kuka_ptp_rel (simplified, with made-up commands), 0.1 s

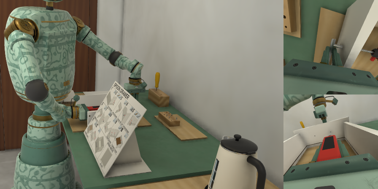R joints 49 30 -120 100 -55 -77 -32, 361 -14 77, 76 65 -1, 65 -76 0, 42. L joints 56 23 -63 84 91 -116 -139, 494 131 91, 2 2 -100, -75 -66 -2, 11. Torso joints 389. Base. Camera 1033 -1454 644, -29 92 -28, 95 32 7

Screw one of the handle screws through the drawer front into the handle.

R: GRIP(32.0)
L: GRIP(0.0)
